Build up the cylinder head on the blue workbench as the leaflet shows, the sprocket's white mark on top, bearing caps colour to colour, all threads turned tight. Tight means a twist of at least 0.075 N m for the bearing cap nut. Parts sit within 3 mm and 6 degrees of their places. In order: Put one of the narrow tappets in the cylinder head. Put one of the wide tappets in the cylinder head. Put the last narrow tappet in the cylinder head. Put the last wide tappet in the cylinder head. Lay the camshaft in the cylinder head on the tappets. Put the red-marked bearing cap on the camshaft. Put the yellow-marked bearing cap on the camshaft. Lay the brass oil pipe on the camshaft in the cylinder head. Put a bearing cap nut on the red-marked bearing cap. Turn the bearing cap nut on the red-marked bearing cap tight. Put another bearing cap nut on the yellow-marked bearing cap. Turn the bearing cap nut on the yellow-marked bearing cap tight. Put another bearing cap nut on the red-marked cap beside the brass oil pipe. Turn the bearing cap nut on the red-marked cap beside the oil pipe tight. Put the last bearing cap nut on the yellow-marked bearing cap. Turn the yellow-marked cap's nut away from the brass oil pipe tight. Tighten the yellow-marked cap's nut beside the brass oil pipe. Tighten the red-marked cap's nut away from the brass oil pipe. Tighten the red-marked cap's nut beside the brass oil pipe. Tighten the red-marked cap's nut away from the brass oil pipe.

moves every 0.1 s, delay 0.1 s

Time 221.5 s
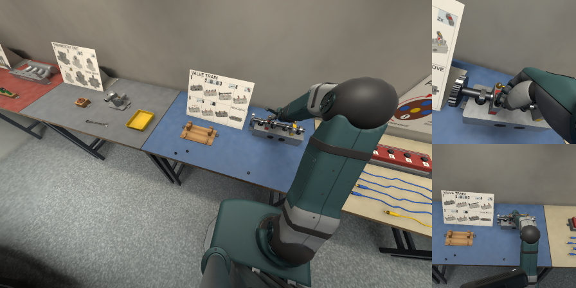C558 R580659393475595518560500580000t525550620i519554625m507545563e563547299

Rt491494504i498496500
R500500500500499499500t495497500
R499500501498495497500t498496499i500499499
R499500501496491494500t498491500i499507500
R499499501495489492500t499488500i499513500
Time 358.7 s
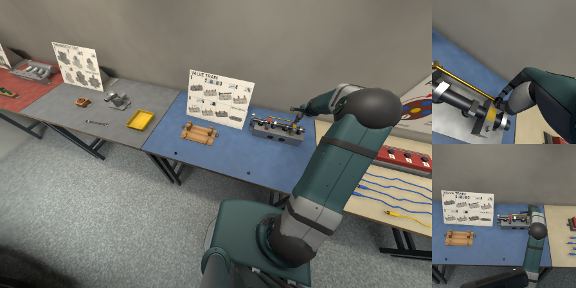C558 R619660395500600500545500589001t515534624i516557625m506544571e577555304

Rt501496500i499505500
Rt497497500i503503500
Rt492500500i508500500
Rt489504500i511496500
Rt490506500i510495500
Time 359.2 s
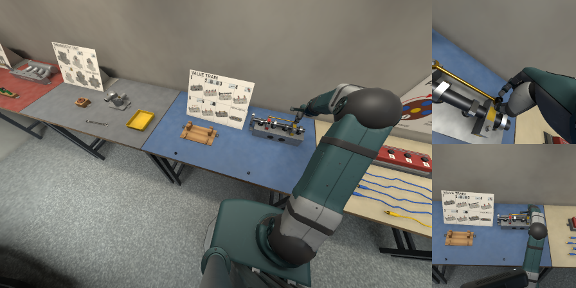C558 R619660395500600500545500589007t511531624i521561625m506544571e577555304

Rt496507499i504494499
Rt503509499i497491498
Rt509511498i494488497
Rt510507499i495492498
hold
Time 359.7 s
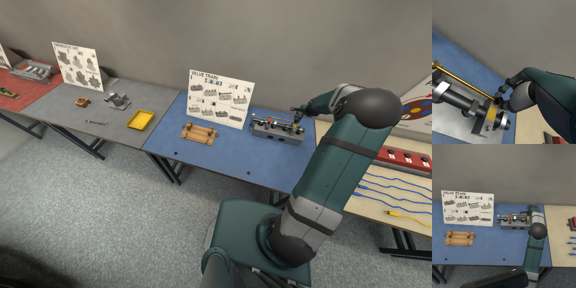C558 R619660395500600500545500589000t506539624i525553625m506544571e577555304

Rt510507498i497494497
Ri497493496
Rt510509497i496493496
Ri496492496
Rt509510496i496491496
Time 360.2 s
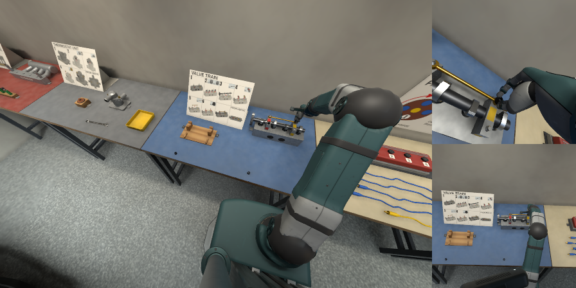C558 R619660395500600500545500589000t510536624i521556625m506544571e577555304

Rt509511496
hold
Rt504500500i499501500
Rt503497499i499503500
Rt502496499i499505500
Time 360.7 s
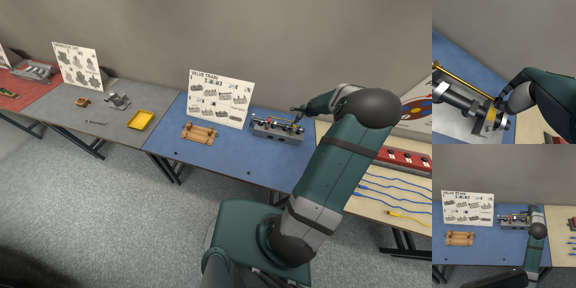C558 R619660395500600500545500589003t515534624i516559625m506544571e577555304

Rt499497500i501503500
Rt493499500i505501500
Rt489502500i510498500
Rt489505500i511495500
Rt493506500i506494500
